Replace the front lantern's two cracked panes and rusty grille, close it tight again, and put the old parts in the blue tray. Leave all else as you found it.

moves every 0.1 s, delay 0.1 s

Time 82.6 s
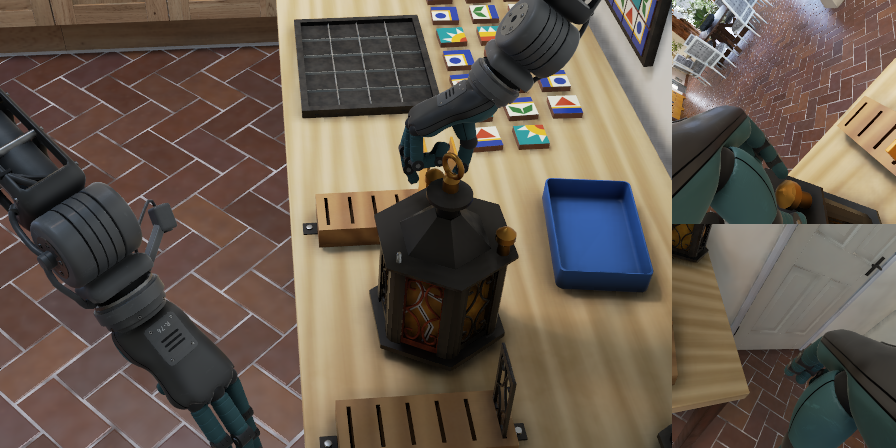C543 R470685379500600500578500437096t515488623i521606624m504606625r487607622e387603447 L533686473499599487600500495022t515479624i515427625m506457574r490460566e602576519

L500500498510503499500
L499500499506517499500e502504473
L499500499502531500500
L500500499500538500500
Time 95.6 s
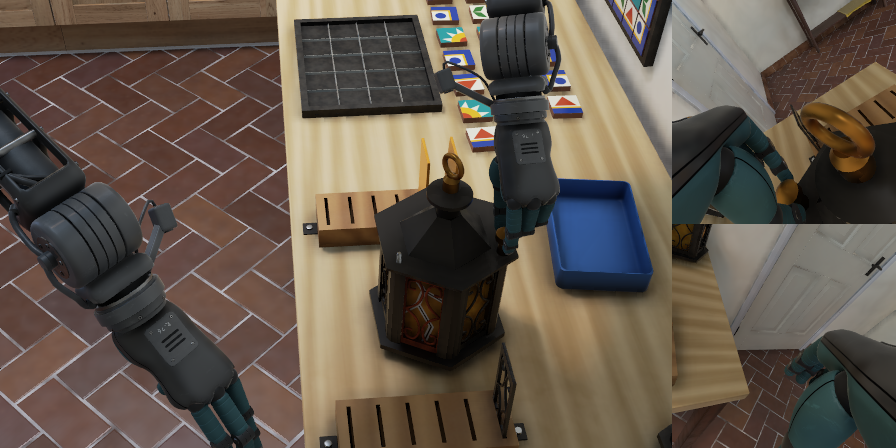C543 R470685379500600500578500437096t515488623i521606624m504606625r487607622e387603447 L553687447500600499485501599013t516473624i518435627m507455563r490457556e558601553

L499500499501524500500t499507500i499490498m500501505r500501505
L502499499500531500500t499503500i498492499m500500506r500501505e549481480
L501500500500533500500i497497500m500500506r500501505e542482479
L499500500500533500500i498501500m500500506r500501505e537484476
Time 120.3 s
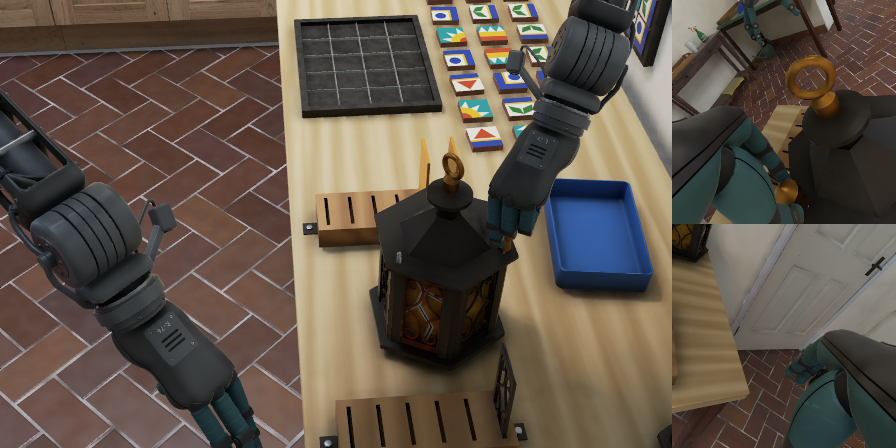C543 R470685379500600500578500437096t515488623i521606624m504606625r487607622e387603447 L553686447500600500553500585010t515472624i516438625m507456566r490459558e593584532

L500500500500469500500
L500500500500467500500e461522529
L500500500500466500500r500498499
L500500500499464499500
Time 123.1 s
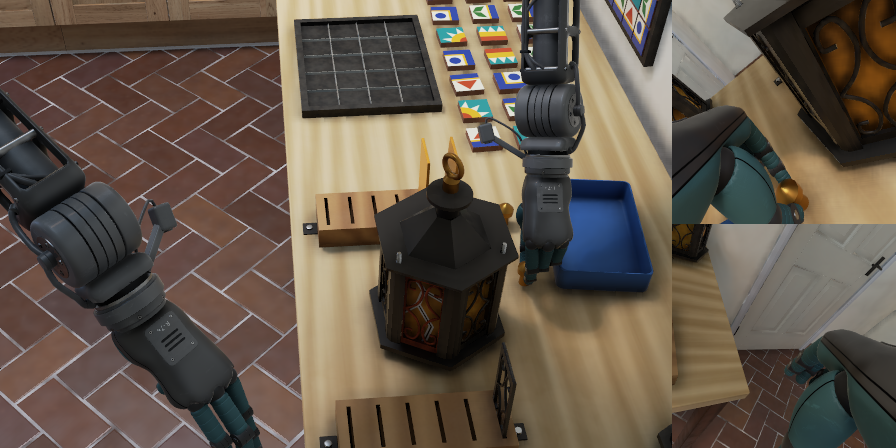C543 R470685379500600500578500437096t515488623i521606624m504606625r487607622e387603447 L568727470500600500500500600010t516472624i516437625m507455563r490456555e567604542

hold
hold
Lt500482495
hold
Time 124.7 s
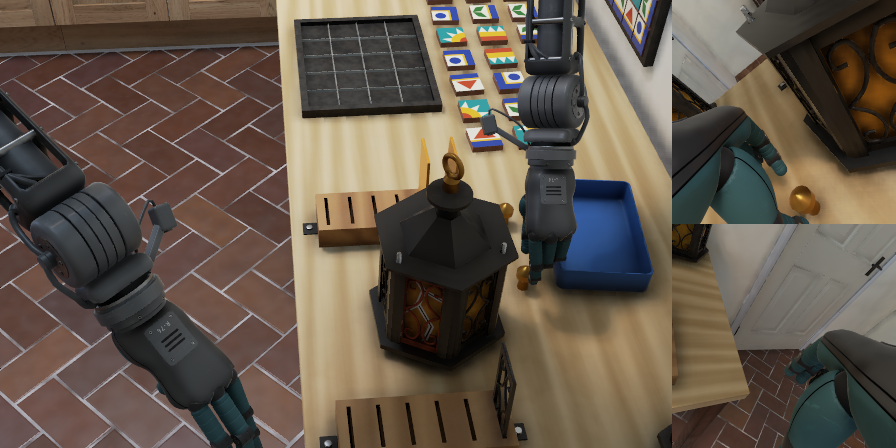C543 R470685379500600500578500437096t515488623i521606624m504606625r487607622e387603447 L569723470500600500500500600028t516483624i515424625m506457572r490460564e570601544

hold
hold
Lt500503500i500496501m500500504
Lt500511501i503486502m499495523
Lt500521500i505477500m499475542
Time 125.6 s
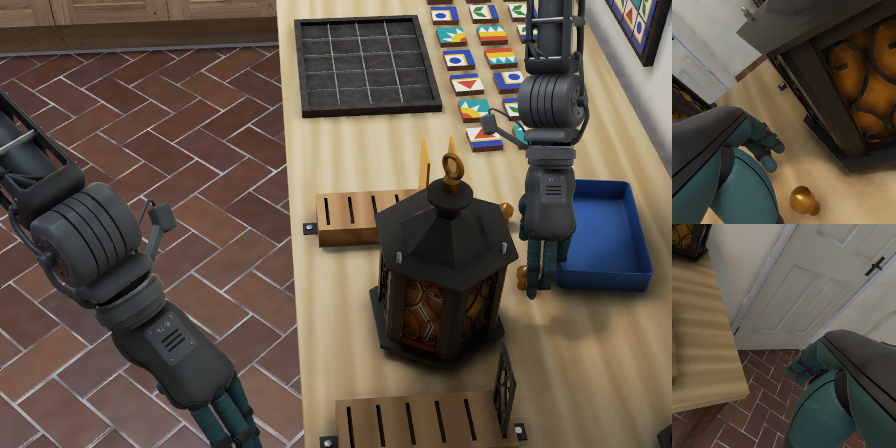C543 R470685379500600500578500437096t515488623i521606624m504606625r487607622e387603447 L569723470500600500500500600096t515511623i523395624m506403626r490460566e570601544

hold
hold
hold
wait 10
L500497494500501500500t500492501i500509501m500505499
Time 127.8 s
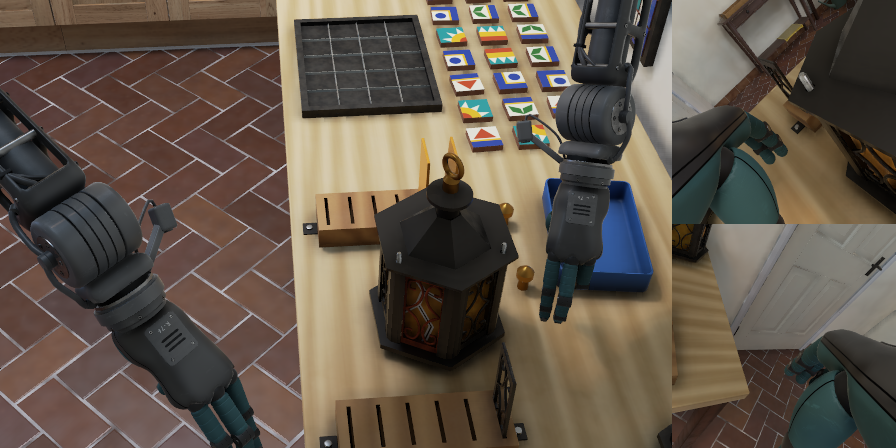C543 R470685379500600500578500437096t515488623i521606624m504606625r487607622e387603447 L572709444500600499524501597086t515504624i523403625m506402625r490460566e595589518

L503472456501513500500e525468442
L499467459501513500500
L493463466500512500500
L484461485500512500500
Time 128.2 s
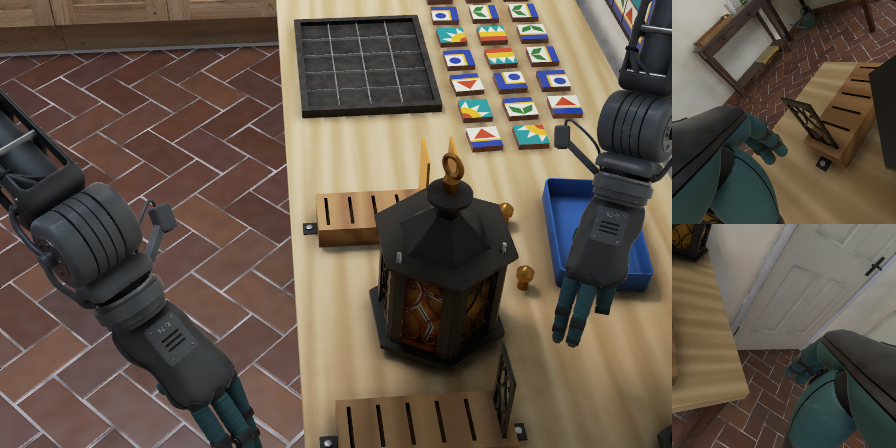C543 R470685379500600500578500437096t515488623i521606624m504606625r487607622e387603447 L572698427500600500540500592086t515504624i523403625m506402625r490460566e602578500

L475461502501513500500
L469465518501513500500
L467470526500512500500
L467474532500512501500
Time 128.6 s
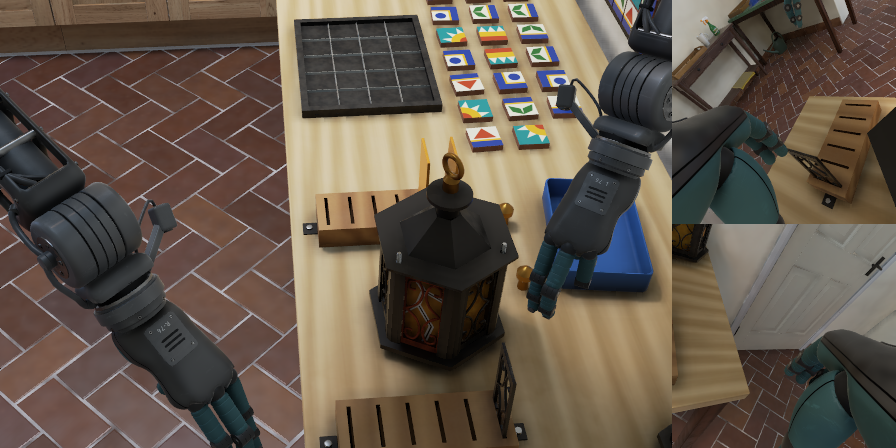C543 R470685379500600500578500437096t515488623i521606624m504606625r487607622e387603447 L563681426501600500556500583086t515504624i523403625m506402625r490460566e607563493

L468475533501513501500
L468475533501513500500
L468476534500512500500
L470477532500512500500
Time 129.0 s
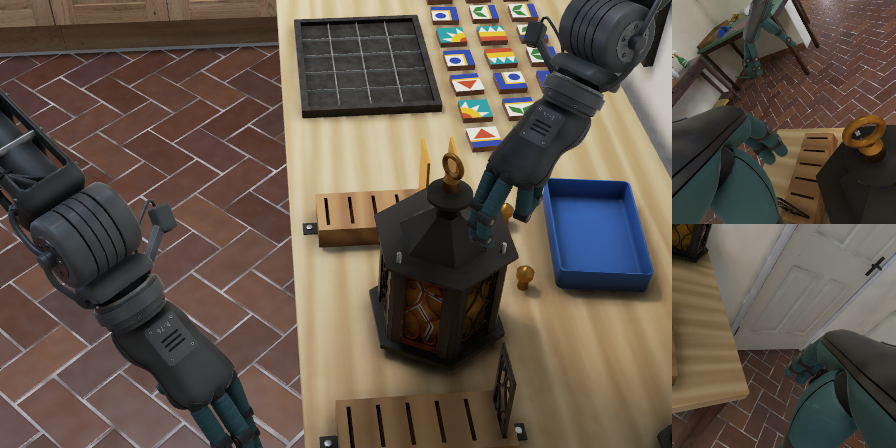C543 R470685379500600500578500437096t515488623i521606624m504606625r487607622e387603447 L549670440500600500571500571086t515504624i523403625m506402625r490460566e609555499

L473479528501511500500e502490511
L480485520501508500500e501496511
L486491514501505501500e500500509
L493495506e500499503
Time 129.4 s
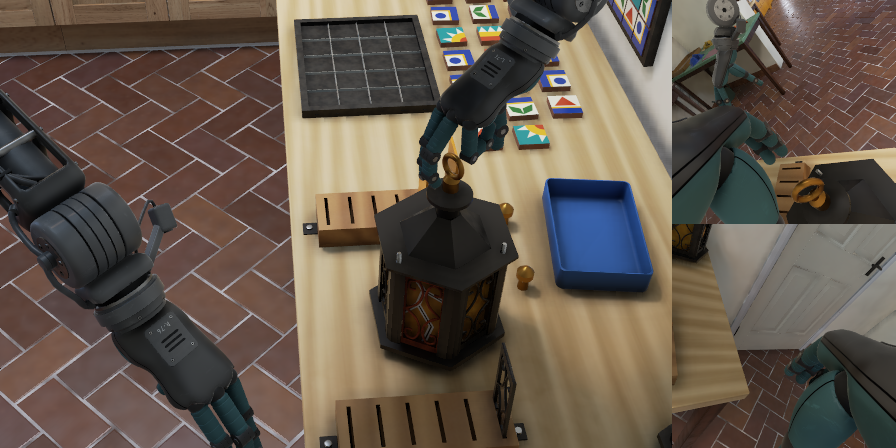C543 R470685379500600500578500437096t515488623i521606624m504606625r487607622e387603447 L536661453500600500581500558086t515504624i523403625m506402625r490460566e610552506

L497498502500501500500e500500501
Le500500499
hold
hold
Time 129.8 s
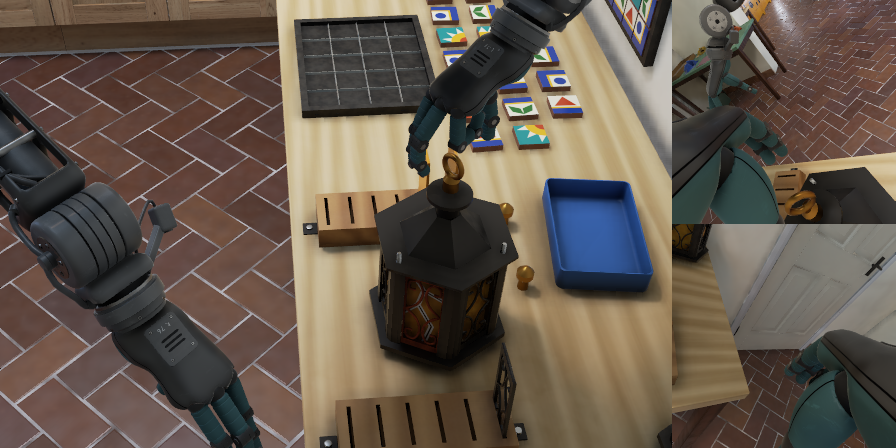C543 R470685379500600500578500437096t515488623i521606624m504606625r487607622e387603447 L535660454500600500582500557086t515504624i523403625m506402625r490460566e610552506

hold
hold
L500511500
L500521500e497521504
L499529499e495529506
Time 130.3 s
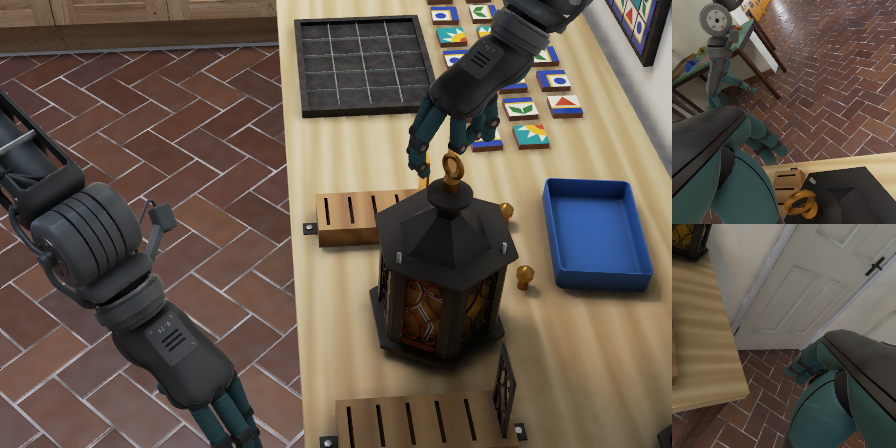C543 R470685379500600500578500437096t515488623i521606624m504606625r487607622e387603447 L535661454500600500582500557086t515504624i523403625m506402625r490460566e610553506

L500534500
L500532499
L500525499
L501513500
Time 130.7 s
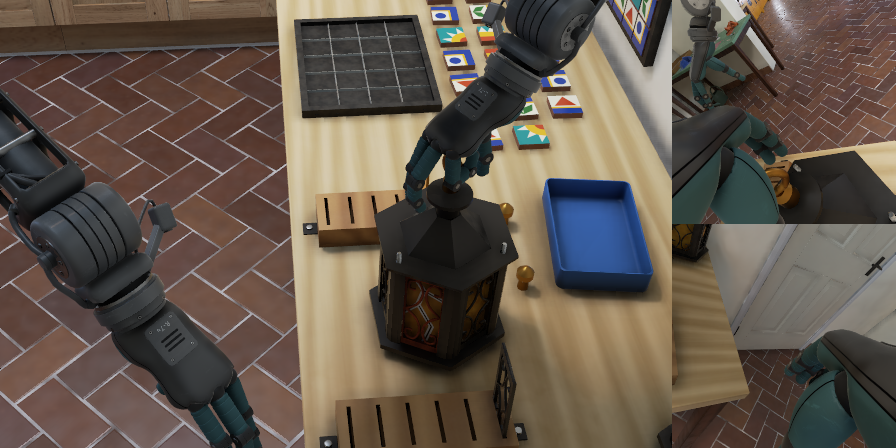C543 R470685379500600500578500437096t515488623i521606624m504606625r487607622e387603447 L535675454500600501582500557086t515504624i523403625m506402625r490460566e607565505

L500504501
hold
hold
Lt500493500i500506500m500505500
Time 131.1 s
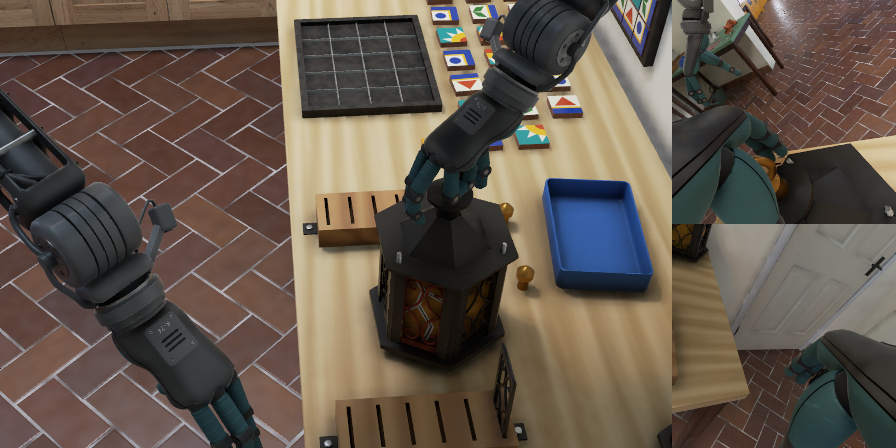C543 R470685379500600500578500437096t515488623i521606624m504606625r487607622e387603447 L535678454500600500582500557086t515504624i523403625m506402625r490460566e607567505

hold
Lt500493500i500505500m500505500
Lt500493500i500505500m500505500
Lt500493500i500506500m500505500
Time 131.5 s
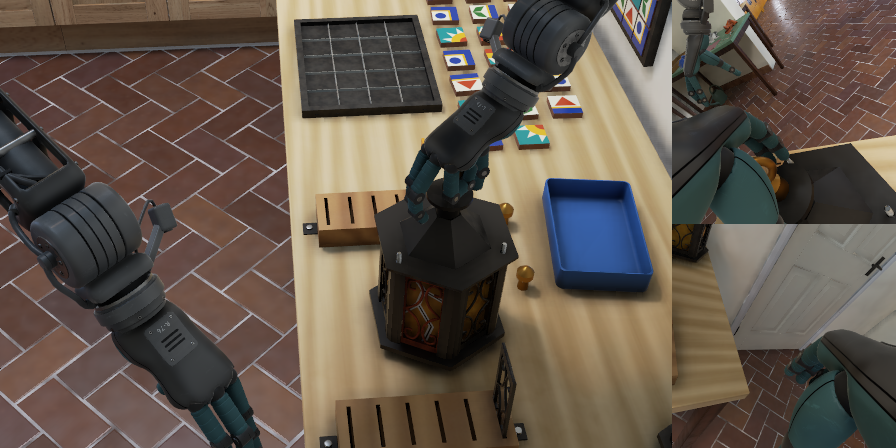C543 R470685379500600500578500437096t515488623i521606624m504606625r487607622e387603447 L535678454500600500582500557073t515496624i523409625m506408625r490460566e607567505

Lt500494500i500505500m500505500
Lt500495500i500505500m500505500
Lt500495500i500505500m500505500
Lt500496500i500505500m500505500
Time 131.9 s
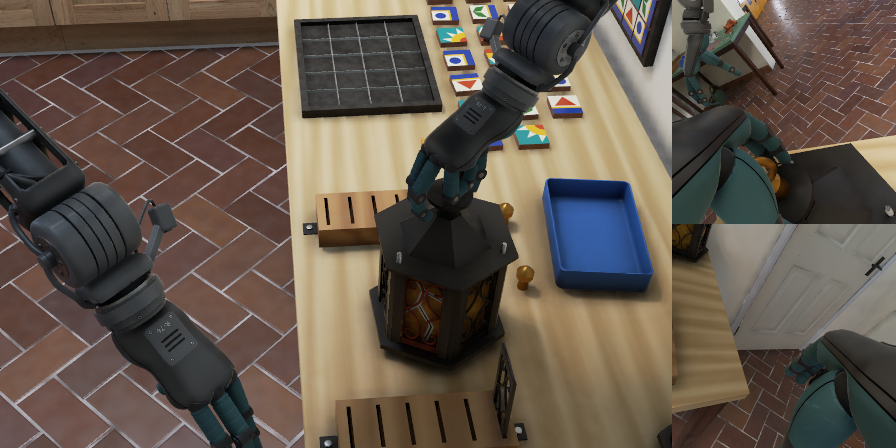C543 R470685379500600500578500437096t515488623i521606624m504606625r487607622e387603447 L535678454500600500582500557059t515489624i523416625m506414625r490460566e607567505

Lt500501500i500505500m500505500
Li500505500m500505500
Li500505500m500505500
Li500505500m500505500
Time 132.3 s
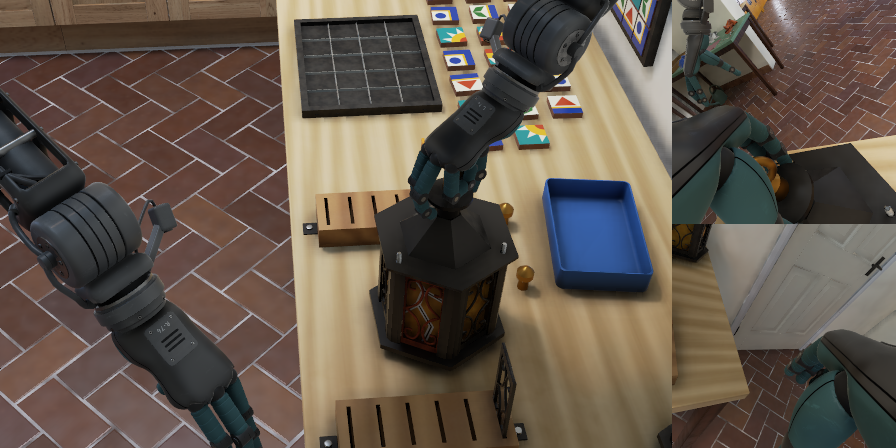C543 R470685379500600500578500437096t515488623i521606624m504606625r487607622e387603447 L535678454500600500582500557053t515489624i523422625m506421625r490460566e607567505

Li500505500m500505500
Li500499500m500505500
Li500499500m500505500
L501500500t501483499i499508499m500507498r500500499
Lt502466493i499517496m500514494r500500497
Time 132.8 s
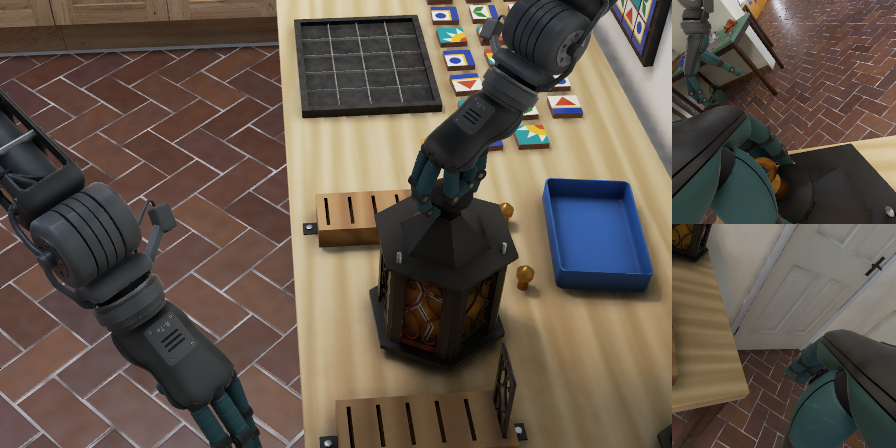C543 R470685379500600500578500437096t515488623i521606624m504606625r487607622e387603447 L535678454500600500582500557047t515488624i523425625m506427626r490460566e607567505

Lt504454486i498523494m499520492
Lt504458486m499520492r500500497
L498496499499499501500t505458485i497526492m499520492r500500497
Li497528492m500516495
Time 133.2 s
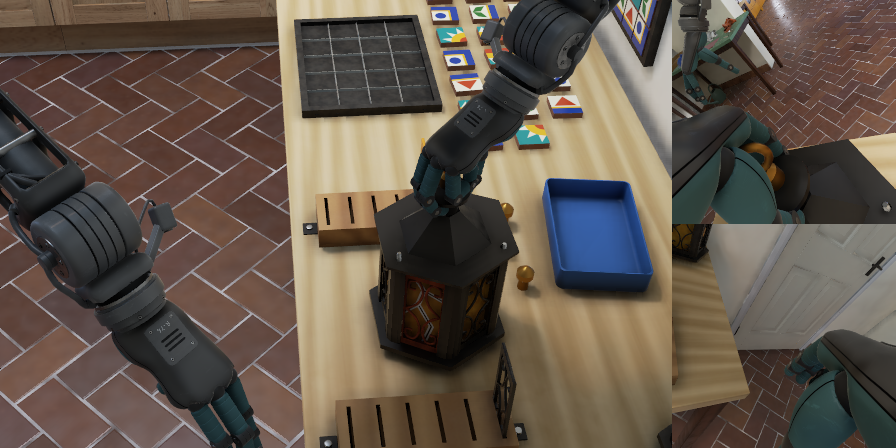C543 R470685379500600500578500437096t515488623i521606624m504606625r487607622e387603447 L535679454501600500582499557028t515475623i524428625m505436622r490460562e607568505

Lt504467488i497528492m500514496r500500497
hold
L502496501t504467487i495527491r500499497
L502494501
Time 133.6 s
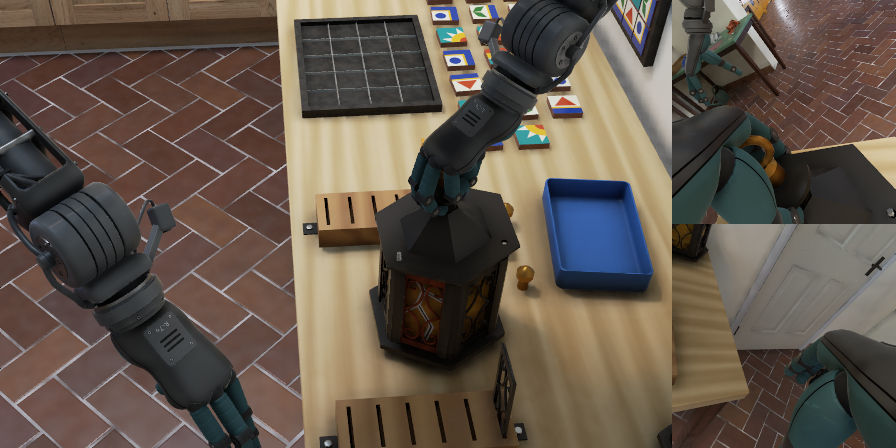C543 R469685379500600500578500437096t515488623i521606624m504606625r487607622e387603447 L535679454499600500582501558025t515474622i525430625m505438623r490460558e606568506

L502491500
L502488500t505467487r500499499
L502485501
L504482500
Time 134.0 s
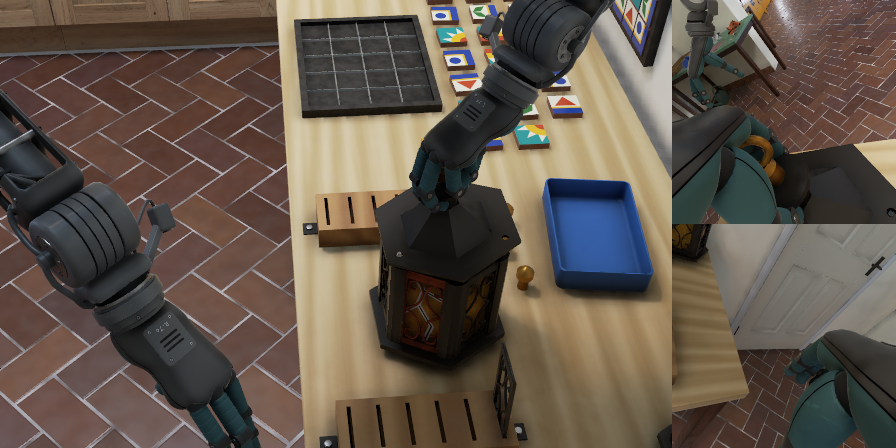C543 R469685379500600500578500437096t515488623i521606624m504606625r487607622e387603447 L535676454500600500582501558025t515473622i524429625m505438623r490458557e607566506

L508477499m500512495r500499499
L512478496e506476500
L519484493e505475494
L526489491501501500500e505473489
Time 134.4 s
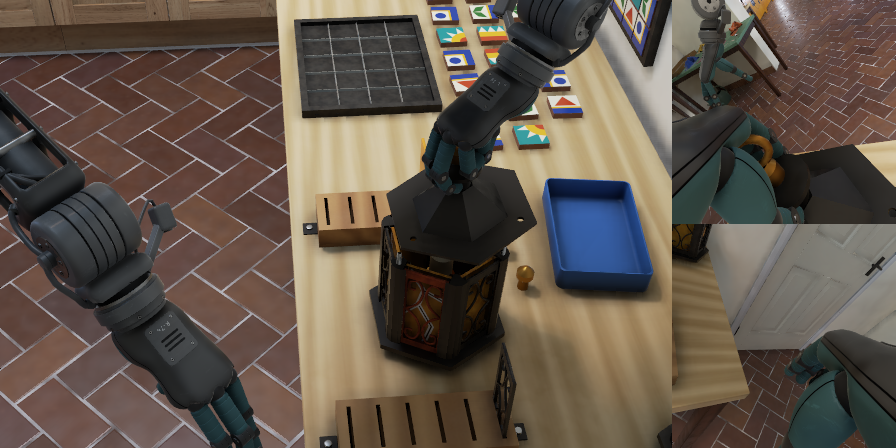C543 R470685379500600500578500437096t515488623i521606624m504606625r487607622e387603447 L539669453500600500582501558024t515473622i524430624m505439623r490457556e609560507

L528491490e503478492
L525493491m501510496e501487500
L522495492500499500500e500496510
L522495492e499504521
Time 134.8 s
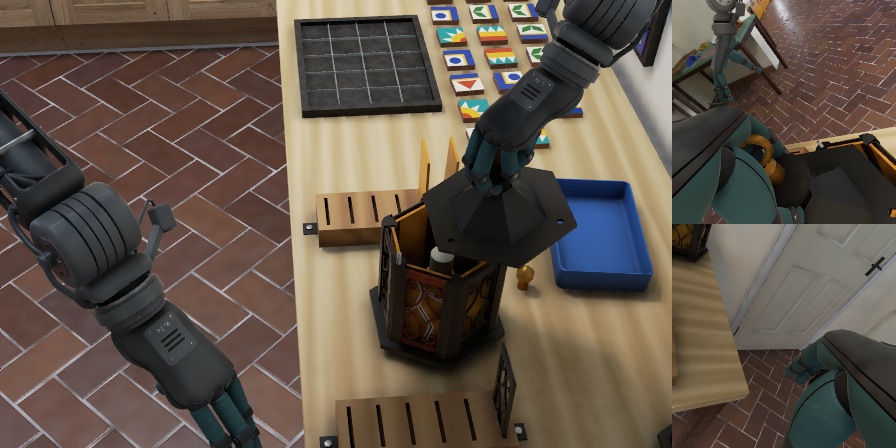C543 R470685379500600500578500437096t515488623i521606624m504606625r487607622e387603447 L550667449500600500582500557024t516473622i524430624m505439623r490457556e610551504

L528495490e497511529
L540497487e494519529
L548502484
L549508484
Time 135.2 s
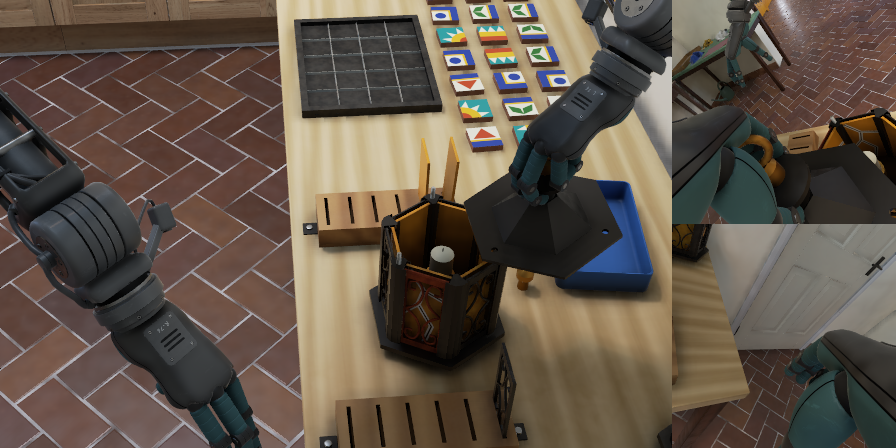C543 R469685379500600500578500437096t515488623i521606624m504606625r487607622e387603447 L564667444499600500582500558024t516473622i524430624m506438623r490457556e609556515

L544515484
L538525486
L529534489
L521542492e492530478
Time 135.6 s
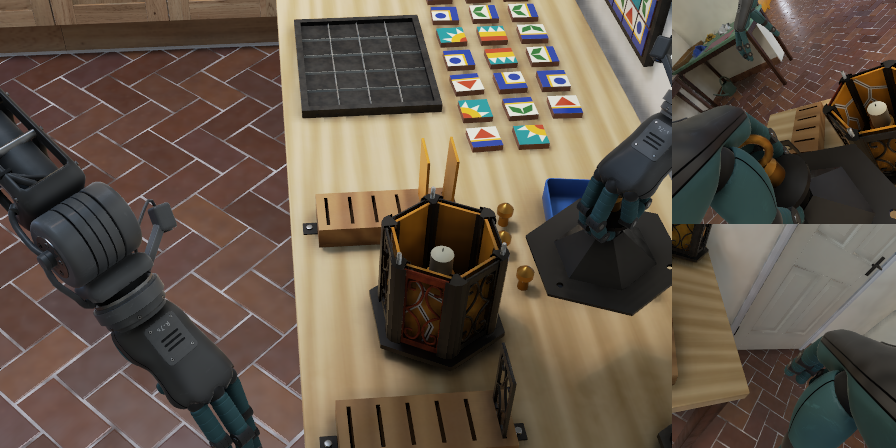C543 R470685379500600500578500437096t515488623i521606624m504606625r487607622e387603447 L583679438499600500582501558024t516473622i524430624m506438623r490457556e606568511

L514546494e489533476
L508548496i496527491m500509497e485536478
L504547498e481537481
L501545500e479536482
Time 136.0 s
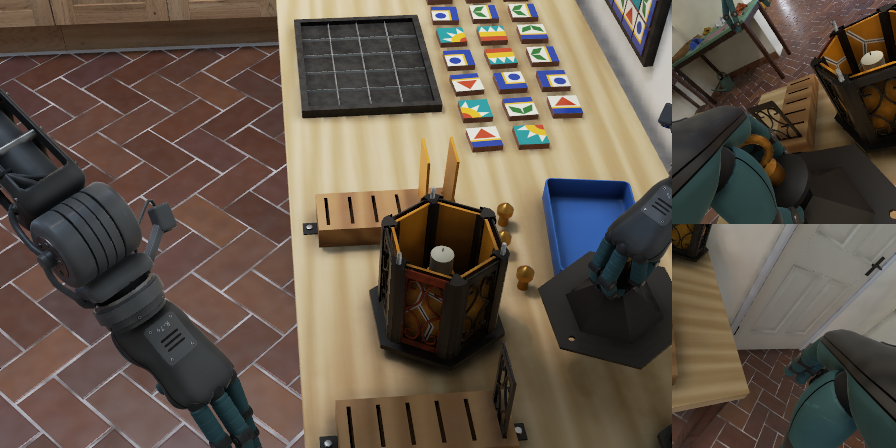C543 R469685379500600500578500437096t515488623i521606624m504606625r487607622e387603447 L587701436499600500582501557024t516473622i524430624m506438623r490457556e599584502

L501540500e478532482
L501532499e479528484
L501523499
L501517500
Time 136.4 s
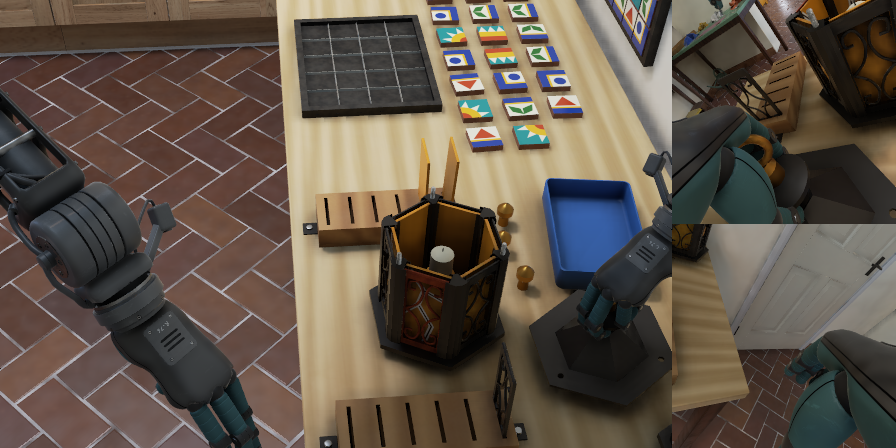C543 R469685379500600500578500437096t515488623i521606624m504606625r487607622e387603447 L587717436499600500582501557024t516473622i523430624m506438623r490457556e589597494

L501512500
L502508500
L501506500
L499504500
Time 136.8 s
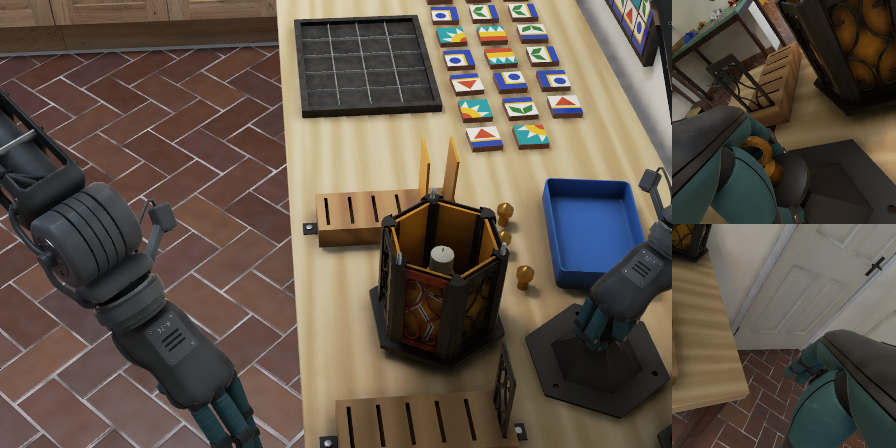C543 R470685379500600500578500437096t515488623i521606624m504606625r487607622e387603447 L587721437499600499582501557023t516473622i523431624m506439623r490457556e585600492

hold
hold
Lt502467487i498526491
hold
